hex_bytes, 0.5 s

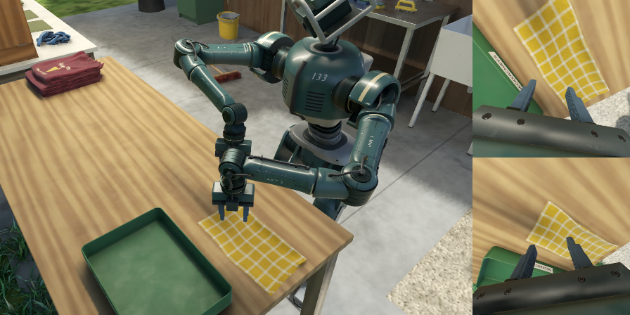R -10 772 876, -3 97 -24, 100 1 -8, 55. L -4 772 697, 1 100 8, 100 0 -9, 55. Base. Camera 926, 0 62 78, 100 0 0

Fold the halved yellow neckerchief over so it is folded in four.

66D99C8478DF7F5B7B7FF7997E67D97BB80AB96801800800800
